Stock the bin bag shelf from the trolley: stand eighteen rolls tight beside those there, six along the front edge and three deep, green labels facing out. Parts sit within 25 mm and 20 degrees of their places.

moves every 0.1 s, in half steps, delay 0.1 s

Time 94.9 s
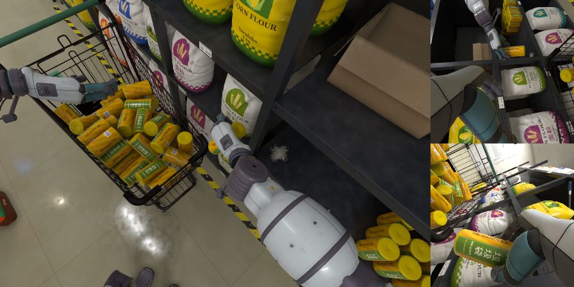C563 R517664340531575558440469573050t522522653i530593654m506592654e579603200 L410628366528554579404509528090t521497653i530387654m506387654e282646284

R598540427497520488500e508500416 L481496546487452466500e572598473
R598540427497522488500e504498421 L483498545487452466500e588598475
R597540425496522486500 L486508539486452469500e604602470
R597540425493522485500 L489520532486452469500
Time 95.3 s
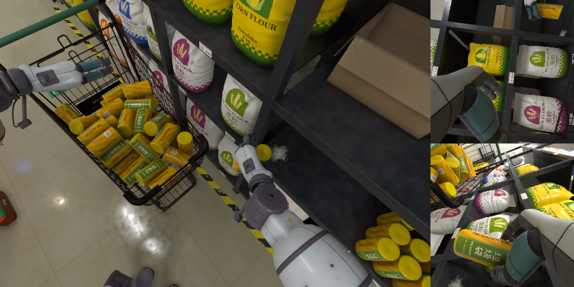C563 R539672324547573550449476583050t522522653i530593654m506592654e580603182 L405627375515558580406534493090t521497653i530387654m506387654e296665278

R597542425493522485500 L491528528488450468500
R595542426496522486500 L492532526488450468500
R594544424496522486500i499485497m501493499 L491536517486452469500
R594544424495524484500e495494456 L492540510486452469500
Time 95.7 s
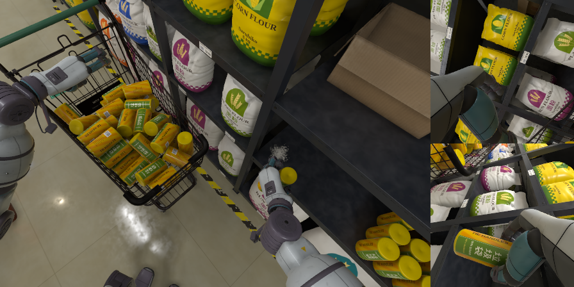C563 R560681308561569539461484591050t522522653i530593654m506592654e580603167 L402633381502564577426553458090t521497653i530387654m506387654e321685270

R591546426495524484500e495494465 L493548500486450469500
R591546426495524484500e496498470 L492554491486450469500e633550427
R592548424494526483500 L492556486487452471500e582528439
R589552423493528481500 L488558484485452472500e538516454
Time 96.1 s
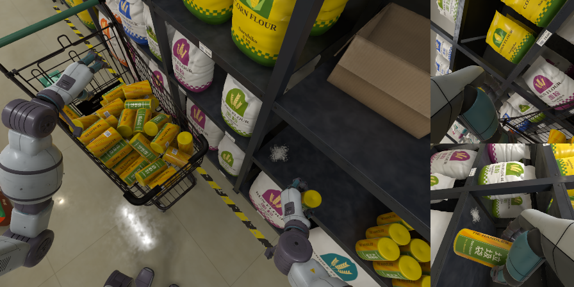C563 R584692289576561522478491597050t522522653i530593654m506592654e578602157 L399645380493574567464561429090t521497653i530387654m506387654e352699254

R584554426495528480500 L481560476484450470500e515510458
R584556426495528480500 L476564468486450469500e500508458
R581562425492530479500 L472568461486452469500e488506461
R582564434492530479500 L471570457484452470500e480504467
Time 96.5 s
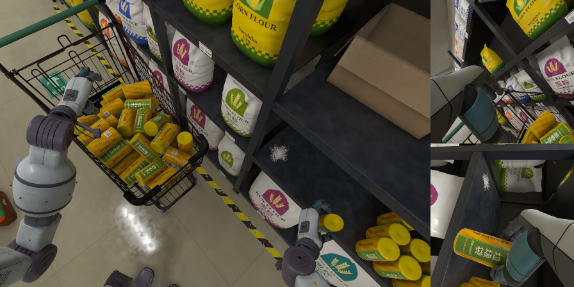C563 R601702274586551506496496600050t522522653i530593654m506592654e578604156 L394657375490581557500558418090t521497653i530387654m506387654e354701248

R590550478495524484500 L470572458484452470500e473500474
R602532525497514490500 L466584460484452470500e462498479
R605518562498506497500 L463598462484452470500e447494483
R607512576 L461604463484452470500e468498470
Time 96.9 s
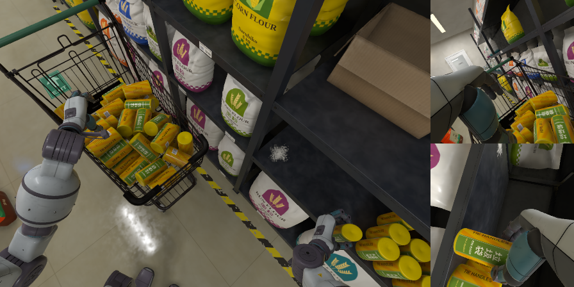C563 R624713273590542491510500599050t523522653i530593654m506592654e578612166 L386676364494590544545542421090t521497653i530387654m506387654e344701240

R605506581500500500500 L464596463486456473500e480498470
R600506577 L470586466487462478500e498502469
R589504570 L477568474489472481500e497502479
R575502562 L481550481492478486500e488498491
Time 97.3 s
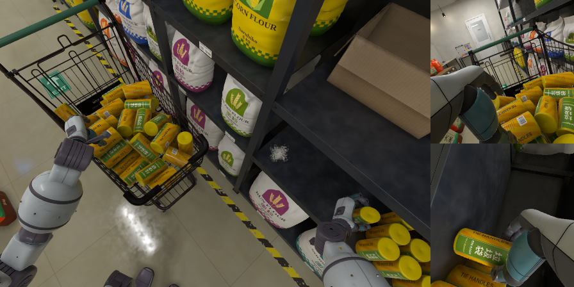C563 R644714287590542490511500599050t523522653i530593654m506592654e577616178 L380693358499593536570527434090t521497653i530387654m506387654e342701234

R555502549 L488528488494488494500e484498500
R539500537
R520500521
L500498500500500500500
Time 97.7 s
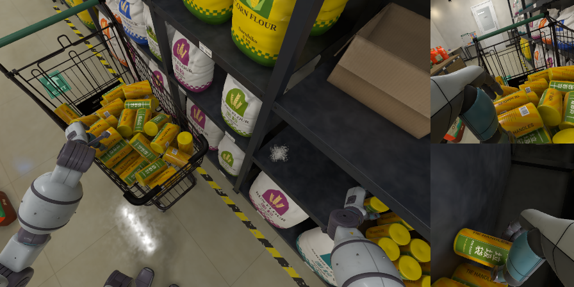C563 R655715296590542490511500599050t523522653i530593654m506592654e576620189 L379698356501594533576521438090t521497653i530387654m506387654e340700233

hold
R498498501
hold
hold
hold
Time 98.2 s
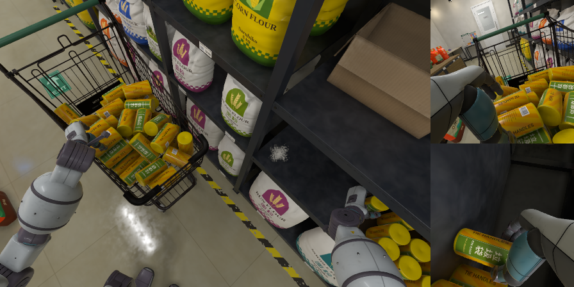C563 R655715297590542491510500599050t523522653i530593654m506592654e576620189 L378698356501594533576521438090t521497653i530387654m506387654e340700233

R499498503
hold
Rt500524495
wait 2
R515498498499498498500 L501510509498502504500t500496500i500505500m499503500
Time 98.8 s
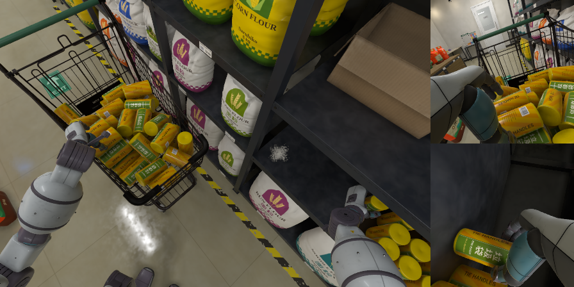C563 R655715297590542491510500599050t522522653i530593654m506592654e576620190 L379698356501594533576521438090t521497653i530387654m506387654e340700233

R530500496496498498500 L501518521495504508500t500493500i500509500m499507500
R542502496496498498500 L501524525494506509500t500490500i500511500m500510500
R539504500496496498500 L502524522494506509500t500489500i500506500m500511500
R531508498 L501526521495504508500t500496500i500506500m500505500
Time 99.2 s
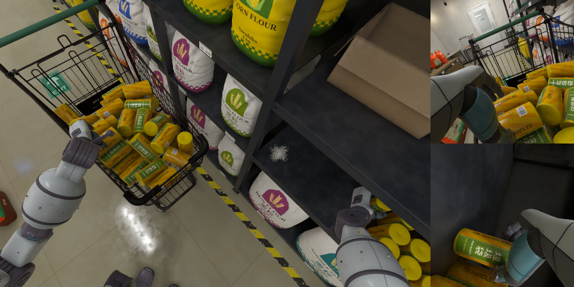C563 R662715296591541491509502600050t522522653i530593654m506592654e576621191 L379702360497595530573523435073t521489653i530396654m506395654e340700236

R521510497 L500526516496504505500t500497500i500505500m500505500
R511508498 L500528512t500497500m500503500e492498507
L499530510t500501500i500500501m500501500e492498502
L496530509500500500500t500495500i500504500m500502500
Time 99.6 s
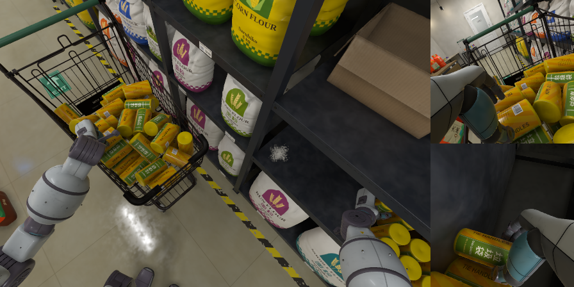C563 R666717296591540492508502600050t521522653i529593654m506593654e575623193 L379709363494596527570523433063t521484653i530401654m506401655e339700239

L498530508t500499500i500501500m500501500
L498528508t500497500i500502500
L500528507t500499500i500499500
L500516504t500499500i500499500
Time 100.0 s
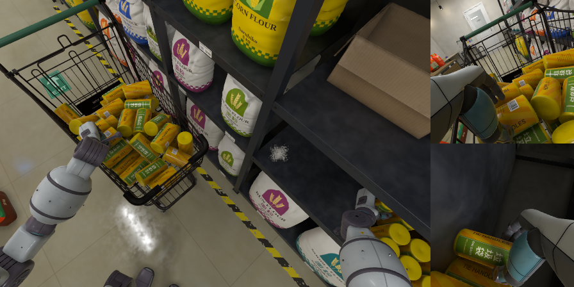C563 R666717296591540492508502600050t521522653i529593654m506593654e575623193 L378714365494596527570523433059t521482653i530403655m506402655e339700239

Lt500501500
Lt500501500
L500500500
Lt500502500i500498500m500498500
L499502503t500505500i500495500m500495500
L499506503500498500500t500508500i500491500m500492500
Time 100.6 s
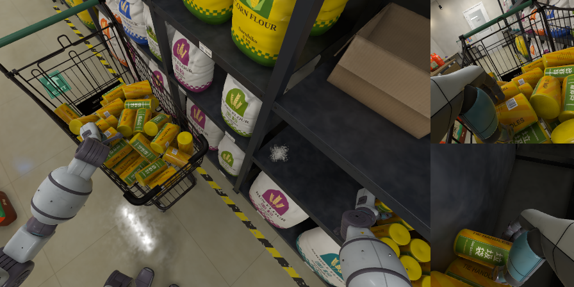C563 R666717296591540492508502600050t521522653i529593654m506593654e575623193 L378716365494596527570523433062t521483653i530401655m506401655e339700238

Rt503524495i500485498m500492498 L500510504t500510500i500490500m500490500
L502510503500498500500m500493500
L500510504
L499510503502498499500
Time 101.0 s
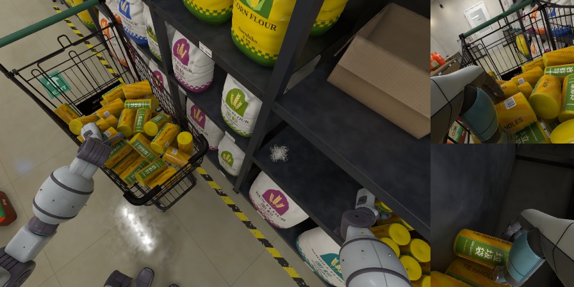C563 R666717296591540492508502600050t521522653i529593655m506593654e575623193 L378717366494596527571523434081t521493653i530391655m506391654e340700238

L499512503502496499500
L500514504
L500514504500498500500m500498500
L499512505500498500500
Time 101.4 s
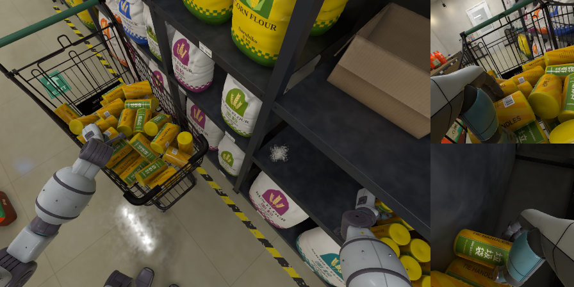C563 R666717296591540492508502600050t521522653i529593655m506593654e575623193 L378720366493596528573524436082t521494653i530390655m506391654e341700238

L499512505
L499514505500498500500m500497501e498498504
L499514505
Rt504524495 L499514505499498498500
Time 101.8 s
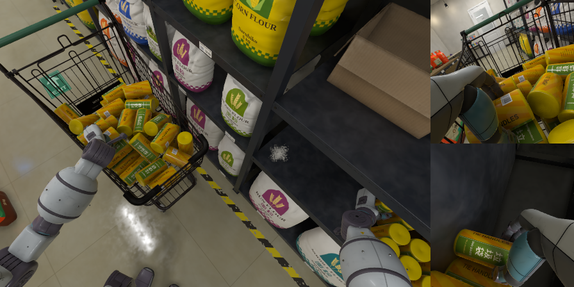C563 R666717296591540492508502600051t521522653i529593655m506593654e575623193 L378722367492596528574525437083t521494653i530390655m506391654e341700238

L500512504499498498500
L500508504
hold
hold
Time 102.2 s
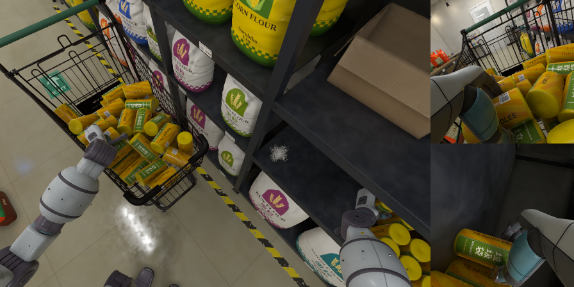C563 R666717296591540492508502600051t522522653i529593655m506592654e575623193 L378724368492596528574524438083t521494653i530390655m506390655e342700238

R500500500
hold
R501502502
hold
Lm500499500
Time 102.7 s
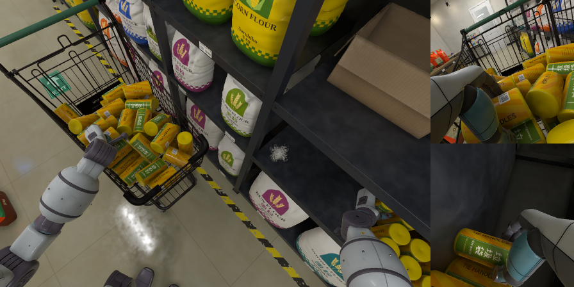C563 R666717296591540492508502600051t522522653i530593655m506592654e575622193 L378724368492596528574524438084t521494653i530390655m506389655e342700238

hold
R500500500 Lm501500499
hold
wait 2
Rt501517497i500489498m500494499 Lt500498500i500502500m499502501
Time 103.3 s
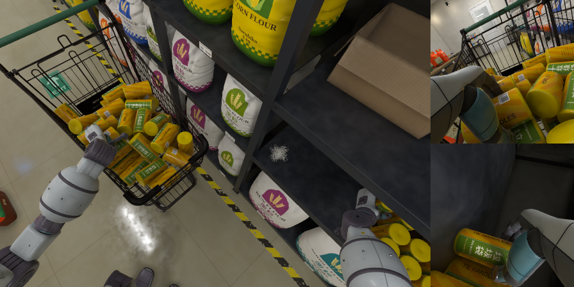C563 R666717296591540492508502600050t522522653i530593655m506592654e575622193 L378724368493596528574524438083t521494653i530391655m507390654e342700239

Rt500505500i500497500m500498500 Lt500495500i500505500m499505501
Rt500499500i500501500m500501500 Lt500495500i500505500
Lt500495500i500505500m500505500
Ri500501500m500501500 Lt500495500i500505500m500505500
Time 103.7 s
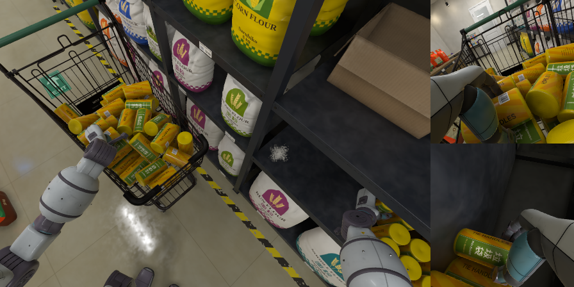C563 R666717296591540492508502600054t522520654i530594655m506593655e575622193 L378724368493596528574524438075t521491653i530395655m506395655e342700239

Rt500501500m500501500 Li500505500m501500500
Rt500499500i500503500m500503500 Lt500499500i500501500m500501500
Rt500495499i500506499m500507499 Lt500490500i500505500m500503500
Rt500492499i500510499m500511499 Lt501481498i500511499m500506499
